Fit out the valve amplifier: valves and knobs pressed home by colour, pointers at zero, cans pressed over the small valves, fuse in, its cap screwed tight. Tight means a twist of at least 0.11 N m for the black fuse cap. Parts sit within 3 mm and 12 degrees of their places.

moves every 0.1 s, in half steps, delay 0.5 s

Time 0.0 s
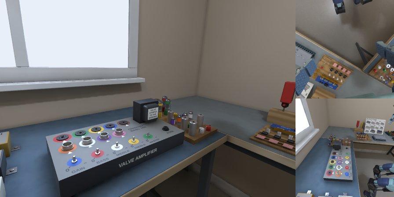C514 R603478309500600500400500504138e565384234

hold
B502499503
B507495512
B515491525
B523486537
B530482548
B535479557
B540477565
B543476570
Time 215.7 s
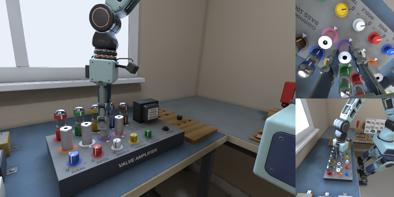C514 R470542358497600500506500400027e533411347

R500504500501506497500
R500504500501508497500
hold
hold
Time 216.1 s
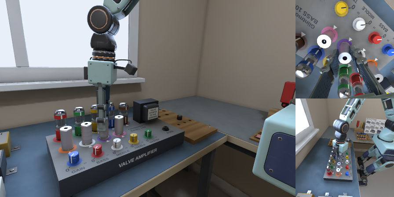C514 R470543358497600500506500400027e532411347

R502506499499500498500
R502514499500500496500
R501520502
R503524501
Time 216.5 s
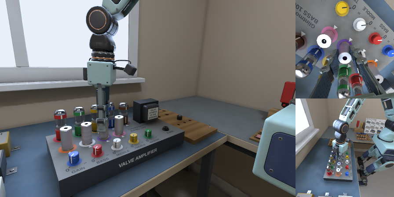C514 R469544358498600500506500400027e532412347

R501526502
R501526502
hold
hold
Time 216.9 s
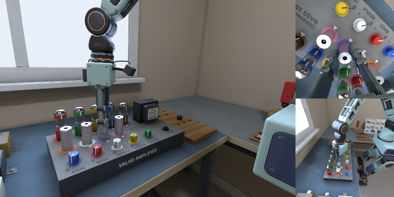C514 R469545358500600500506500400027e531413347

R501514502
R501508502
R501506502
hold
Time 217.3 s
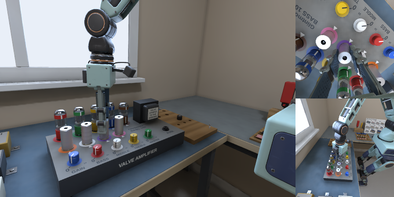C514 R470545358500600500506500400027e530413347

hold
R501500502
R501496502
R501494502
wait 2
R501494502500500500512
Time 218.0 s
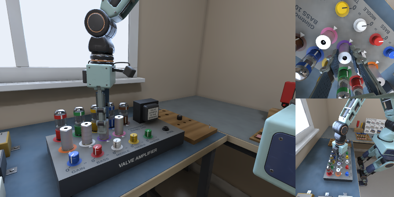C514 R470545358500600500506500400027e530413347

hold
hold
hold
R499490498
R499470498
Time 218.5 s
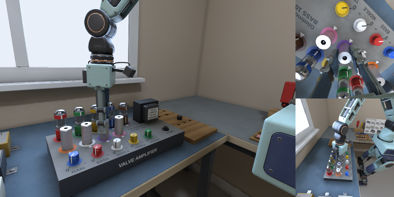C514 R470545358500600500506500400027e530413347

R500438500e529474492
R502408499
R510392504500500500479
R524390510
